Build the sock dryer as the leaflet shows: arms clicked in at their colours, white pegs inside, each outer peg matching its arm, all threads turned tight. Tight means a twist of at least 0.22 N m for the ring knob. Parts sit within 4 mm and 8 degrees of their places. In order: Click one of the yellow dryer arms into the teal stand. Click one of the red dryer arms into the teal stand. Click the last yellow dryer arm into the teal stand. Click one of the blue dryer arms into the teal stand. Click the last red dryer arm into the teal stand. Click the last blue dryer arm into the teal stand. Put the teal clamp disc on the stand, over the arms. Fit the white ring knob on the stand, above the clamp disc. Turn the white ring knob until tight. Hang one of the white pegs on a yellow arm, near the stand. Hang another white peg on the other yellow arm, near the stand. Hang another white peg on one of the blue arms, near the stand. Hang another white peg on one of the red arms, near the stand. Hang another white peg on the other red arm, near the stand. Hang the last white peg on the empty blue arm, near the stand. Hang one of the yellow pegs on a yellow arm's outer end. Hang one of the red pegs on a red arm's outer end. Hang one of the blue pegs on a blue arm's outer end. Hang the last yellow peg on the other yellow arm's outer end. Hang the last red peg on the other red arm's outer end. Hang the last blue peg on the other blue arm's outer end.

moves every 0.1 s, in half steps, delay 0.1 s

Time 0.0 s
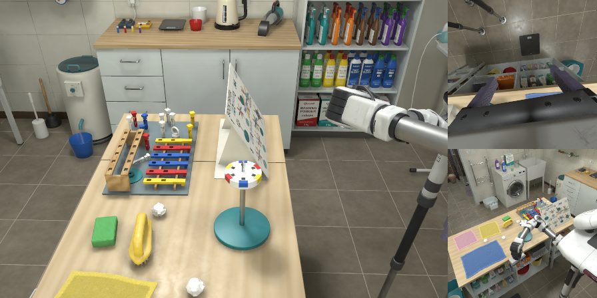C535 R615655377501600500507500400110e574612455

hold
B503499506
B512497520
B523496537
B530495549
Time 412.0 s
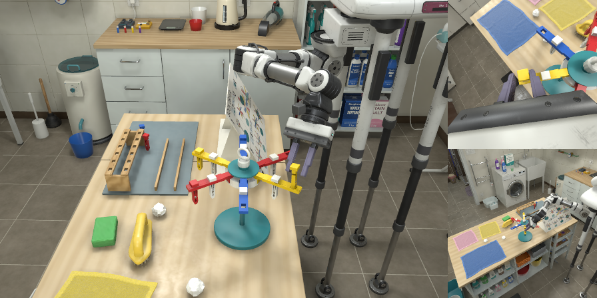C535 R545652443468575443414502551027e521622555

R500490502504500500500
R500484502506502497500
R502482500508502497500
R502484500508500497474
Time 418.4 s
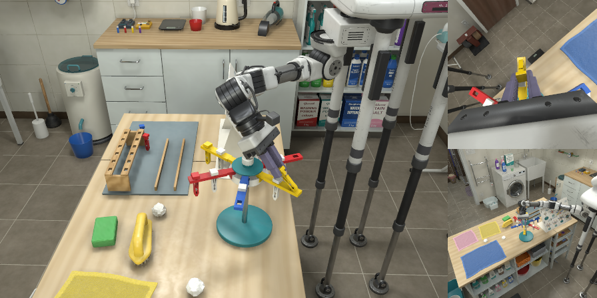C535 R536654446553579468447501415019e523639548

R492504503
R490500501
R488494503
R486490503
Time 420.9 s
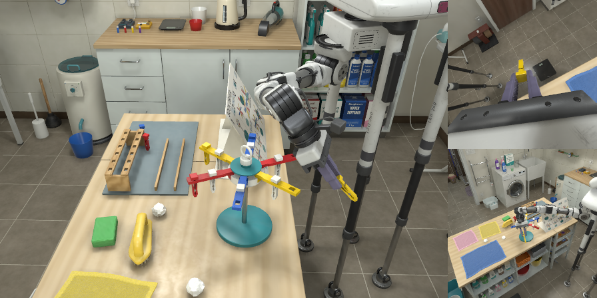C535 R566646426558579480465501406019e538633522

R462498524516516535500
R449502534521522548500
R440500539526524554500
R438498541530526553500
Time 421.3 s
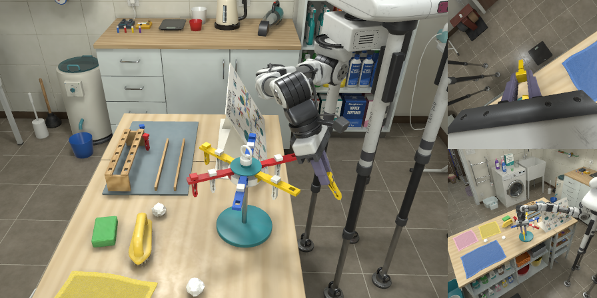C535 R559646430535592483455501411019e537626524

R440496543534526551500
R444494542533524547500
R459498531526518533500
R476504519516510520500
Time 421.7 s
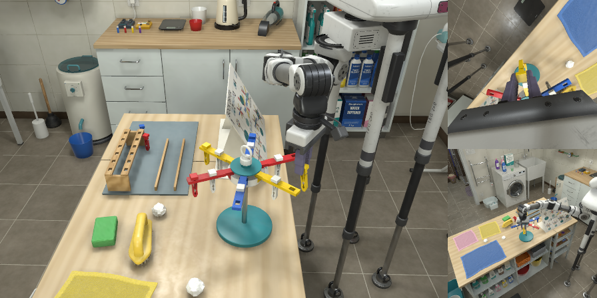C535 R546645439497600503438500421019e542615523

R491506507509504509500
R498502502
hold
hold
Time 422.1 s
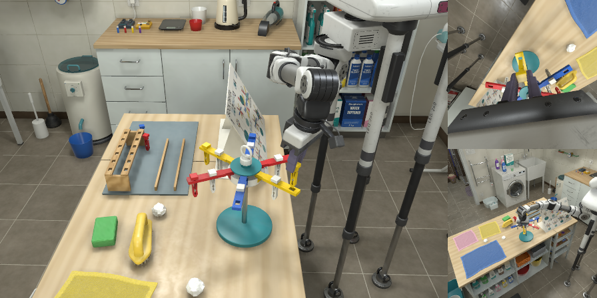C535 R543646442488599511435500424019e545614522

hold
hold
R500506500500498500500
R502514500
R500516500500498502500
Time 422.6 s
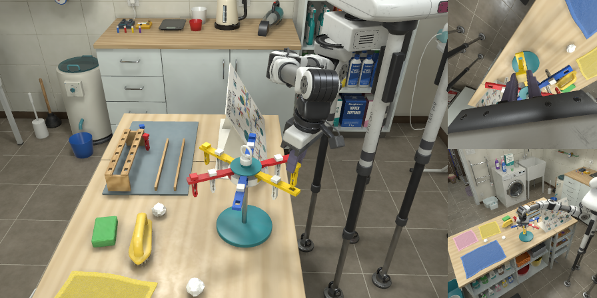C535 R543647442488599511435500424019e544614522

R500516500
hold
hold
R500500500
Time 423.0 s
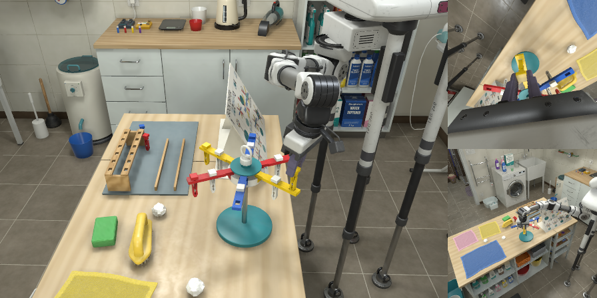C535 R543649442487599511436500423019e543616522

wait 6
R498510502
R498520502
R500530500
R500536498
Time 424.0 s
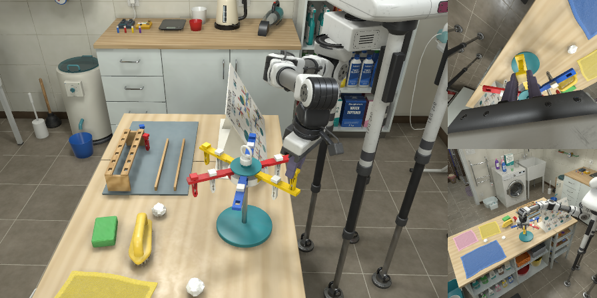C535 R543652442487599511436500423019e542617523

R500538500e488510505
R500534500e491500509
R500526500e495498507
R500516498e498496504
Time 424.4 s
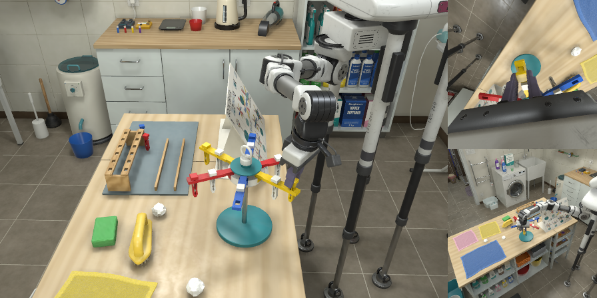C535 R542659442487598511436500423019e540619524

R500508498e500496502
hold
hold
hold
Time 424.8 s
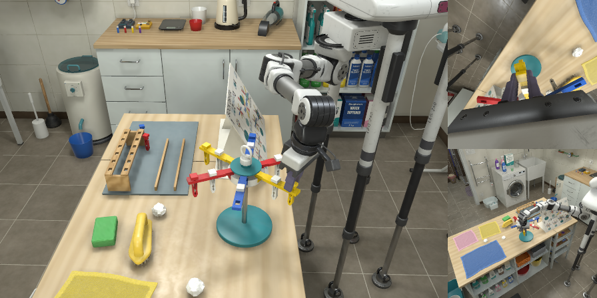C535 R542661442487598511436500423019e540618524

R500502500500500500511
hold
hold
hold
hold
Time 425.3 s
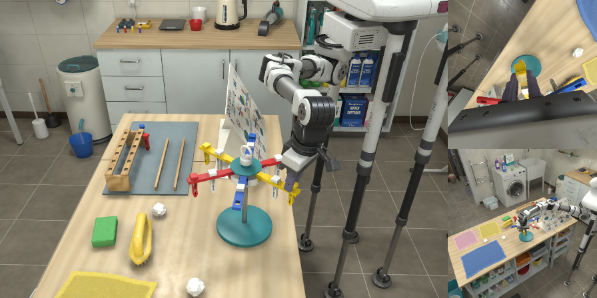C535 R542662442487598511436500423023e540618524

hold
R500494500
R500486500
R500472500
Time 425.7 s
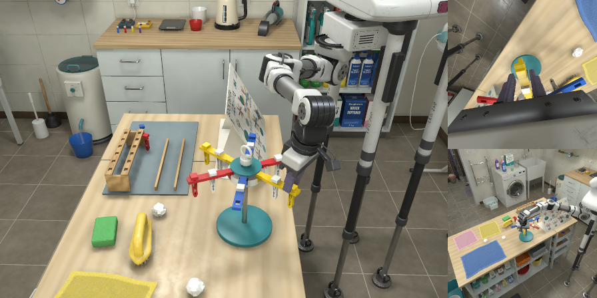C535 R543661442487598511436500423030e540618524

R500454500
R502442500
R502440500
R500450500
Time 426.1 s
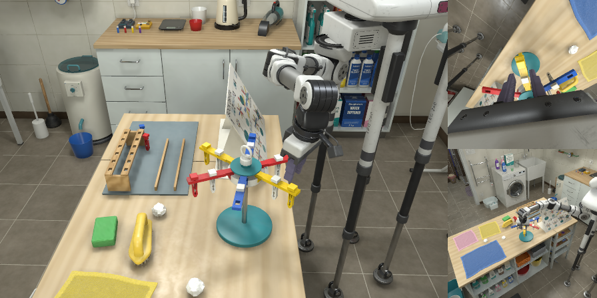C535 R543651442487599511436500423030e542614524

R500466500
R500482500
R500492500
hold
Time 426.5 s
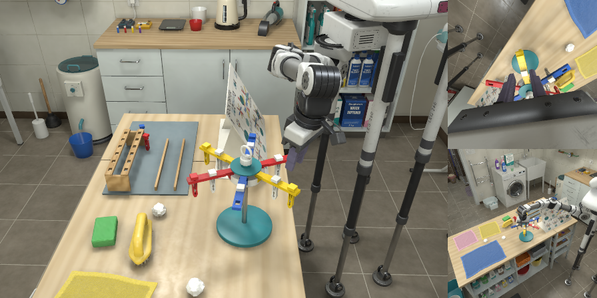C535 R543644442487599511436500423030e546610523

hold
hold
B497497500
B490490502
B480480505
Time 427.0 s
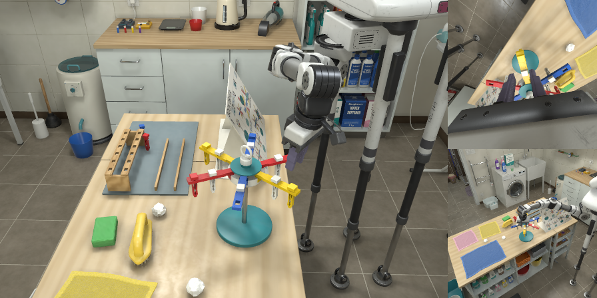C535 R543644443487598511436500423030e546610523

B473473507
B470471507
B473474507
B481481505
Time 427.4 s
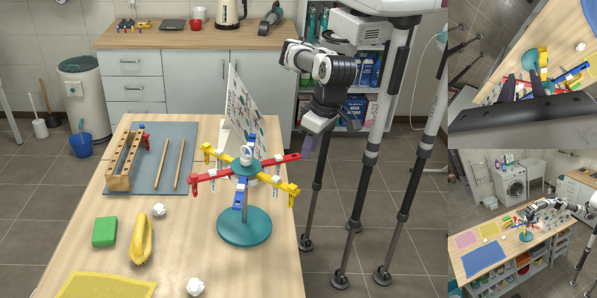C535 R555644455486598511437500422030e555610534

B492491502
B499496501
B501495501
B500489502
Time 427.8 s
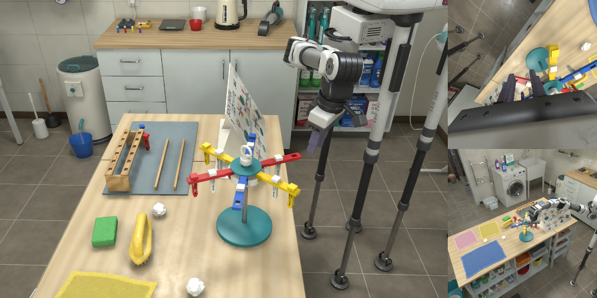C535 R558644459486598511438500421030e559610539

B499483503
B498477504
B497473504
B497469505
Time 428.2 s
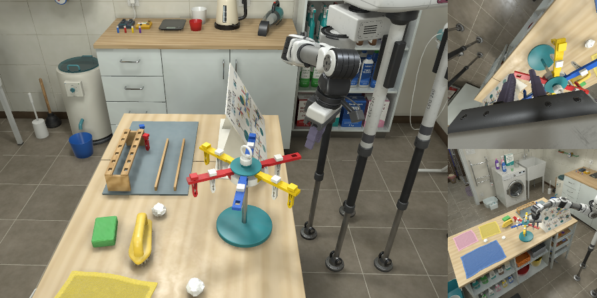C535 R558644464486598511439500421030e559610545

B497466506
B497463507
B496461507
B496459507
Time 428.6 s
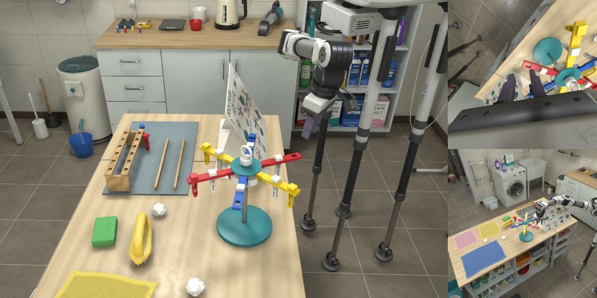C535 R558644479486598510440500420030e557610557

B496457507
B497457507
B497458507
B496459507
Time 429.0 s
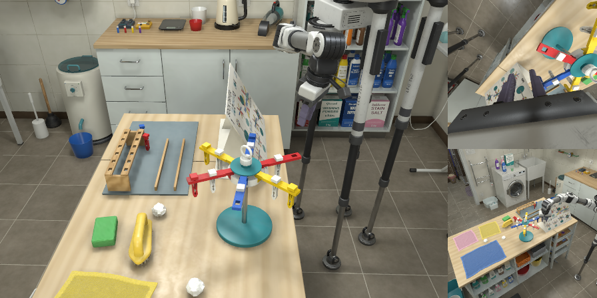C535 R558644495486598510442500419030e555610573

B496460507
B497462507
B497465506
B497468505
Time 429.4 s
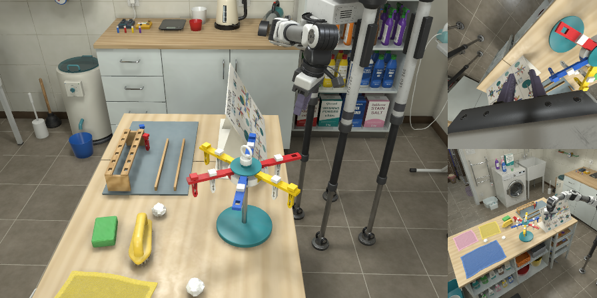C535 R557644509486598510444500417030e553610588

B498472505
B498476504
B498481503
B499486502
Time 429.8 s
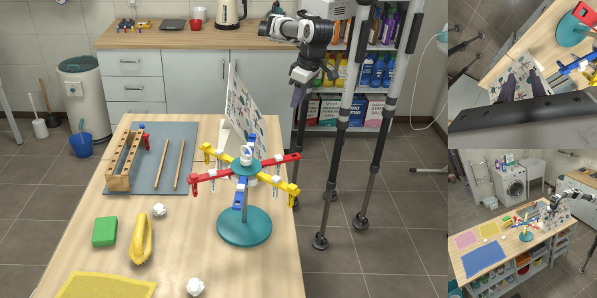C535 R556644519486599510445500417030e551610599

B499491502
hold
B502496501
B505491501
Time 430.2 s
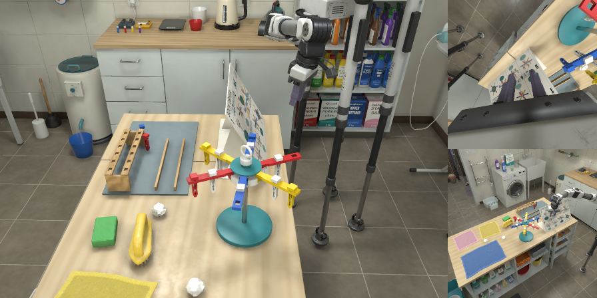C535 R556644522486598509445500416030e550610602

B508483503
B512476504
B515471506
B517467507
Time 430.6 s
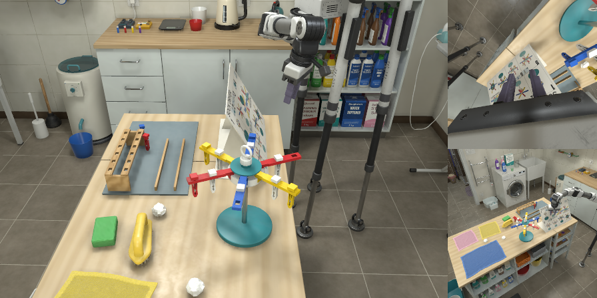C535 R551644527485598509446500416030e546610606

B519463507
B520461507
B521460508
B521461508
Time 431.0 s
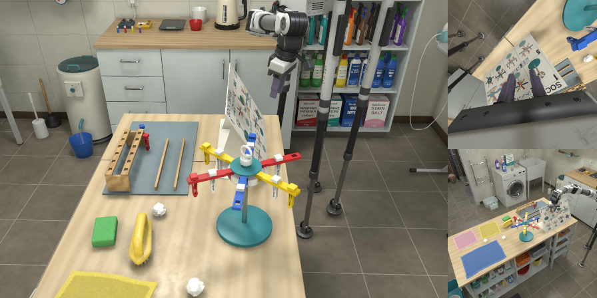C535 R541644537485598509448500415030e534610616

B519463507
B517466506
B515471506
B513476505
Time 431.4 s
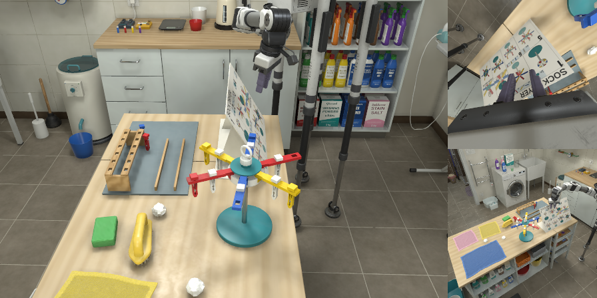C535 R531644547485599509450500414030e522610626

B509482503
B505489502
B503495501
B510495502
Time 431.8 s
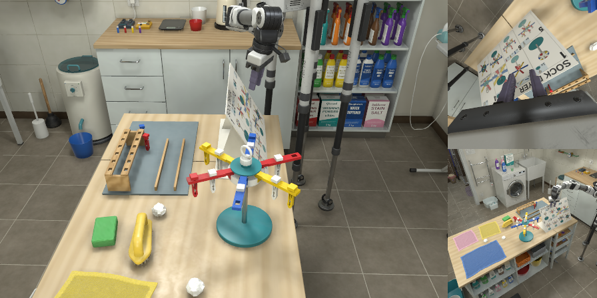C535 R527644551485599508451500413030e516610630

B523488505
B535481507
B539479508
B534482507
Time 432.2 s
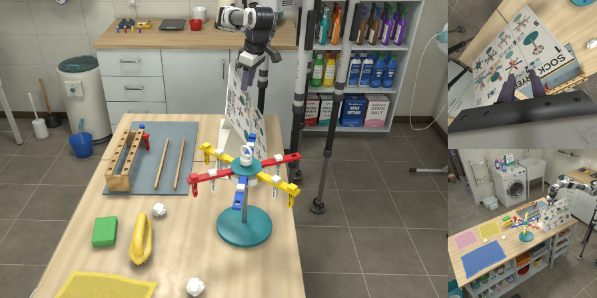C535 R517644550485598508452500412030e508610630

B521488505
hold
hold
hold
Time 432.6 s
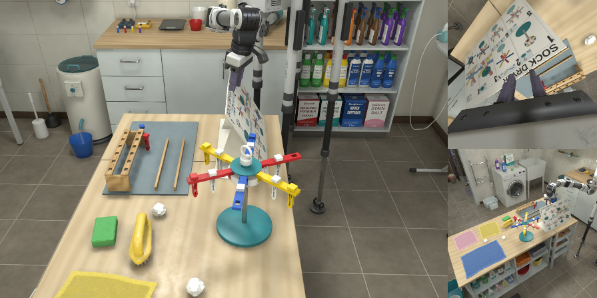C535 R511644550485599508453500412030e498610629

hold
hold
hold
hold
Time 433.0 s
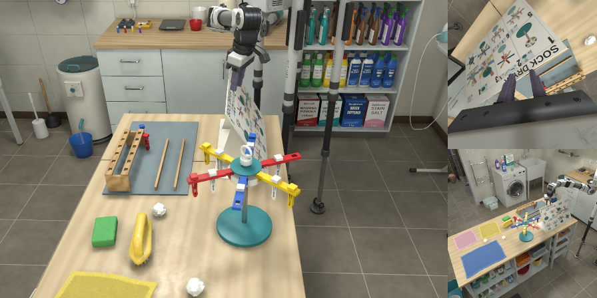C535 R511644549485598508453500412030e498610629

hold
hold
R488500503500500500503
R470498505500498498500
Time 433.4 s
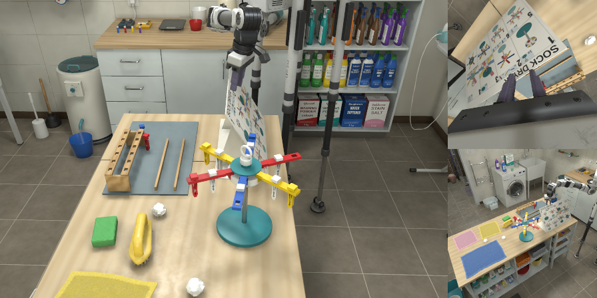C535 R511644550485598508453500412030e498610629

R443498510
R419502517498498496500
R402514521498496496500
R396528521498496496500
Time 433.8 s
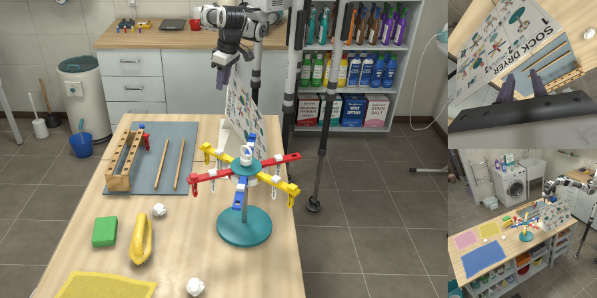C535 R497644552487599507454500411033e491610633

R397542519497496494500
R401552519497496494500
R405560518497496494500
R407562518497496494500
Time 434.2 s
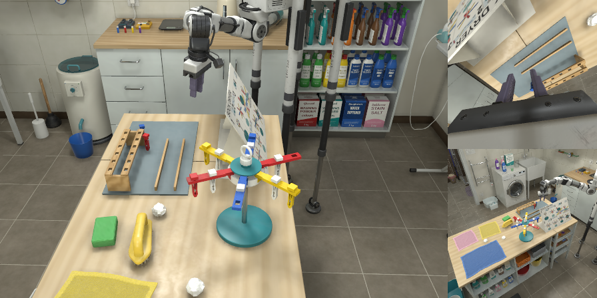C535 R475654556490599505457500410033e478615641

R409566518497494494500
R411568518497494494500
R411570518498496496500
R411570518498496496500
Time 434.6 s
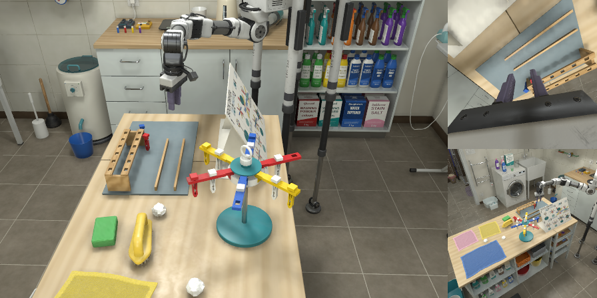C535 R456669560495600503461500408033e469623647

R411570518497496494500
R413570517497496494500
R421566517498496496500
R433560513498496496500
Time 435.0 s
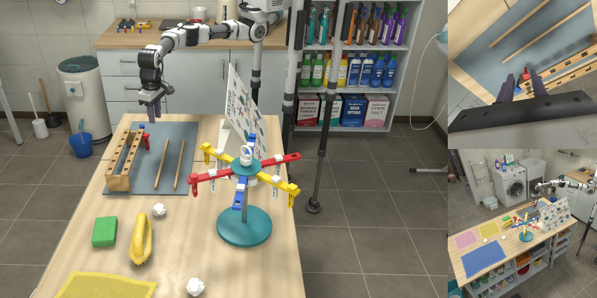C535 R437684564499600501464500407033e465632649

R459548508
R482536504
R496518500
hold
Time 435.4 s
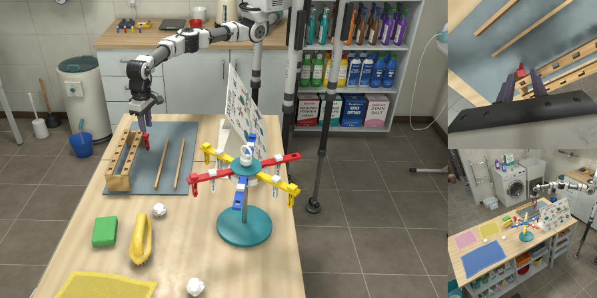C535 R429694566501600500465500406033e465638648

hold
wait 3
R502500500
hold
hold
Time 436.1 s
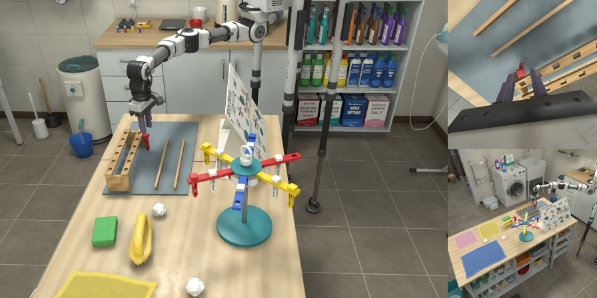C535 R429694566500600500465500406033e465638649

hold
R500510502500502500500
R501520506500504500500
R499530506500504500500
R499532506500504500500
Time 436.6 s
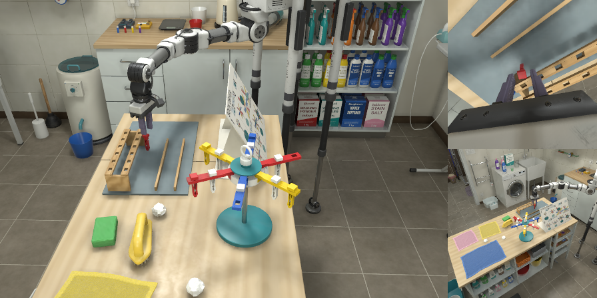C535 R429696566500600500463500407033e464639650

R500530504
R500522502
R500512500
R500504500
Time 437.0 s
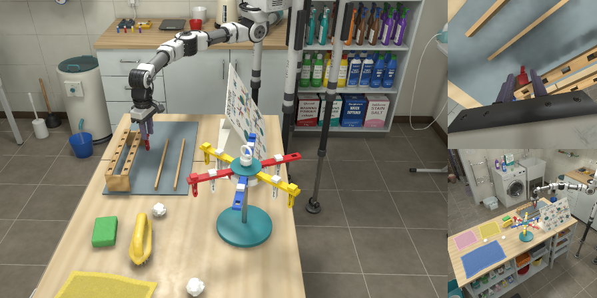C535 R429702567500600500462500408033e463642651

hold
R498500500500500500467
hold
hold
hold
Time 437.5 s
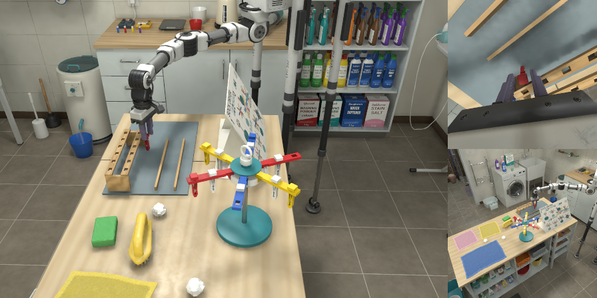C535 R429702567500600500462500408033e463642651

hold
hold
R500498500
R500488500
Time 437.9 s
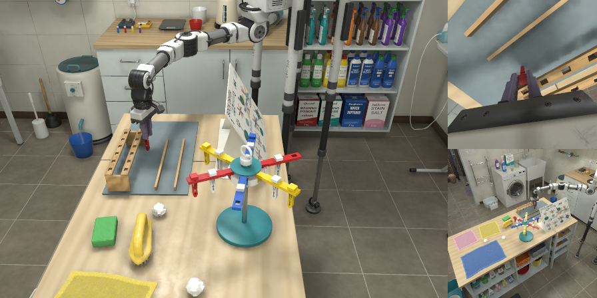C535 R429702567500600500462500408019e463642651

R502472500
R504446502500498500500
R507424505500496500500
R515408510500488500500
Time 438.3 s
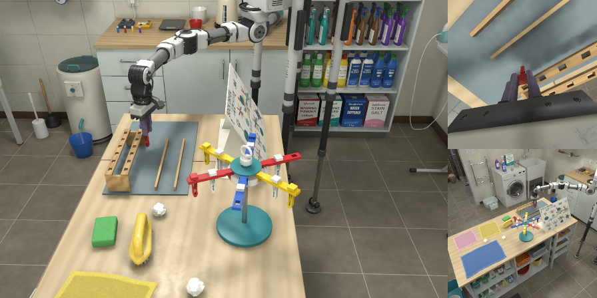C535 R429696567500600500462500407019e463639651

R528400515500480500500
R532398517500478500500
R532398519502478500500
R532398519502478498500
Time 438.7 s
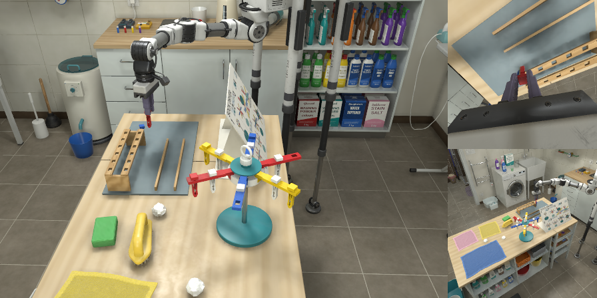C535 R434675570500600499474499403019e461628656

R532398517500478498500
R532398519500478500500
R532398519502478500500
R532398517502478500500
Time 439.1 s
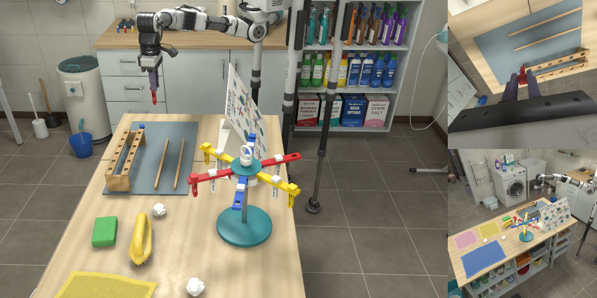C535 R441653574500600499491499400019e462617659

R532400517500478500500
R528408517500480500500
R526420515502482500500
R519444510502488500500
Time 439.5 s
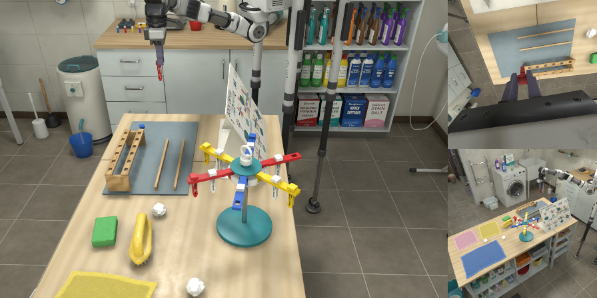C535 R447633577500600500505500400019e466607660

R511466505500492500500
R504486502
hold
hold
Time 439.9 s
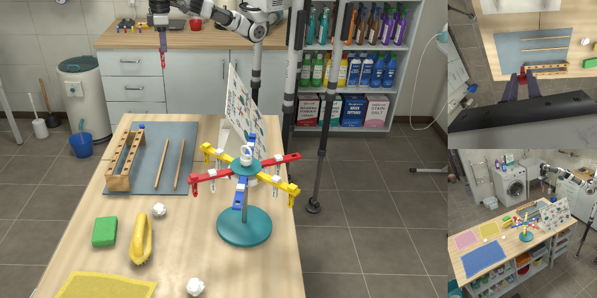C535 R450622579500600500514500401019e469602659

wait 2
R498500500
hold
R498502500
hold
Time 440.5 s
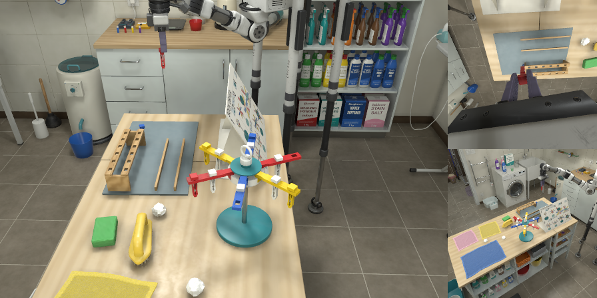C535 R450622579500600500514500401019e470602659

hold
hold
B496503501
B486510505
R504498500 B474519509
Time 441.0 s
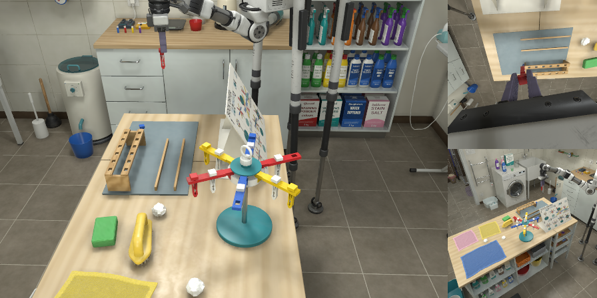C535 R451623579500600500514500401019e470603658

B466525512
B465526512
B471521510
B484511505
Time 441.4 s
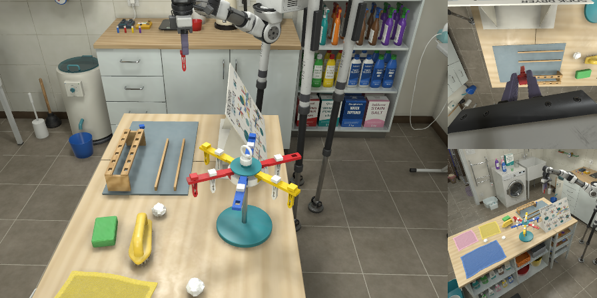C535 R472622572500600500517500401019e488602652

B495505502
B498507502
B494516505
B489525508
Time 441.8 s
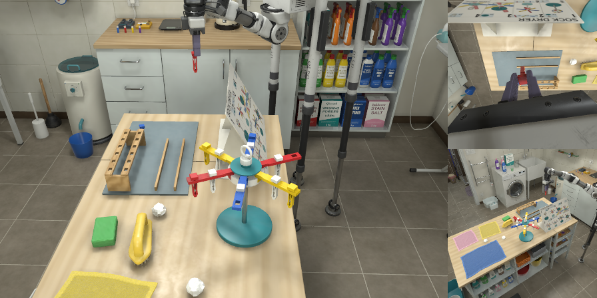C535 R479623569500600500518500402019e495602649

B485531511
B483535512
B483537512
B483537512
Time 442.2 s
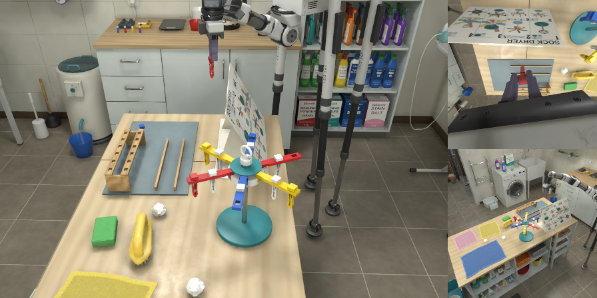C535 R496623557500600500521500402019e509602637

B484535511
B486530510
B489524508
B492517506
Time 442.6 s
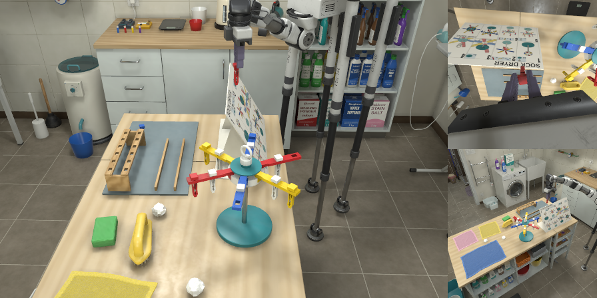C535 R515623543500600500524500403019e525602624

B496509503
B500504501
B502506502
B503514504
